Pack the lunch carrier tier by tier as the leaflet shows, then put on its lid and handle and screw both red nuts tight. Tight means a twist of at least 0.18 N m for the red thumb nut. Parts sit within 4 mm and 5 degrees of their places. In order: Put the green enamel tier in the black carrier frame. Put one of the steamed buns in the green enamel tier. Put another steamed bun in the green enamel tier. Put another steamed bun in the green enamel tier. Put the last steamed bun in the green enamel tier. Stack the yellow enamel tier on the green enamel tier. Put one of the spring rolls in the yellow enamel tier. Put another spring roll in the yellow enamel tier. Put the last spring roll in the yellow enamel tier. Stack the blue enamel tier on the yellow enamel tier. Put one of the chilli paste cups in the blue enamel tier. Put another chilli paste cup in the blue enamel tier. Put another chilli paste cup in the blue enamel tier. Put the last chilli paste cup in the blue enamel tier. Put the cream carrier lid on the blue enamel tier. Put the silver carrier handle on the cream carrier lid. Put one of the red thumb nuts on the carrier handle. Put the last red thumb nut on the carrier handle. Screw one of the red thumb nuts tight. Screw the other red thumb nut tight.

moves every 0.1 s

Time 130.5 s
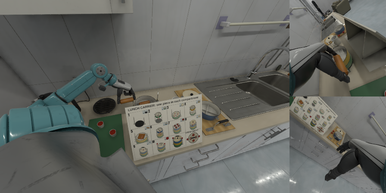C541 R645575238500600500485500599092t515493624i524600626m507600626e613541157 L479603366503599490406500466057t515503626i515406626m506456566e406573315 E546541

L543497528501501500500
L536498522i500502500
L530499519501501499500
L528501518e522494521
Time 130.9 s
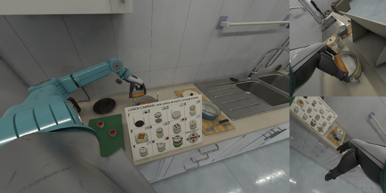C541 R645575238500600500485500599092t515493624i524600626m507600626e612541157 L494602376502600490406499467057t516503626i515406626m506456566e413560331 E546541

L530507520
L531515519
L522525512
L510534504
